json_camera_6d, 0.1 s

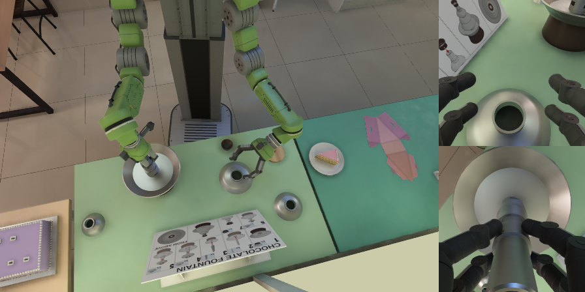R -266 45 861, -3 40 91, 84 50 -19, 18, tips 19 -17 146, 18 18 146, -18 16 146, -18 -17 146. L 85 84 977, -74 63 25, -55 -77 33, 75, tips 19 46 147, 18 -45 147, -18 -46 147, -18 46 147. Base. Camera 1820, 3 -40 -92
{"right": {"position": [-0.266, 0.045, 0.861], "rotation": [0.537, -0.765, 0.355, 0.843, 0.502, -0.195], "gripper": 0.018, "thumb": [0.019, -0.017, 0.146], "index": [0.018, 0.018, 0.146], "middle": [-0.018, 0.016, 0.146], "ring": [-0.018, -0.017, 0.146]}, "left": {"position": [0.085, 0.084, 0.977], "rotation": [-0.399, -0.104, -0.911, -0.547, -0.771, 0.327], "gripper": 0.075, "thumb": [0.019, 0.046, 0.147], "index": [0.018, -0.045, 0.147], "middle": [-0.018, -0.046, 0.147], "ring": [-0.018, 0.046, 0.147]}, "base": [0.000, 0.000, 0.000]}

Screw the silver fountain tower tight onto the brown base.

{"right": {"position": [-0.266, 0.045, 0.862], "rotation": [0.883, -0.419, 0.213, 0.469, 0.815, -0.341], "gripper": 0.002, "thumb": [0.018, -0.011, 0.144], "index": [0.018, 0.009, 0.143], "middle": [-0.018, 0.006, 0.143], "ring": [-0.018, -0.008, 0.143]}, "left": {"position": [0.085, 0.084, 0.977], "rotation": [-0.399, -0.104, -0.911, -0.547, -0.771, 0.327], "gripper": 0.075, "thumb": [0.019, 0.046, 0.147], "index": [0.018, -0.046, 0.147], "middle": [-0.018, -0.046, 0.147], "ring": [-0.018, 0.046, 0.147]}, "base": [0.000, 0.000, 0.000]}
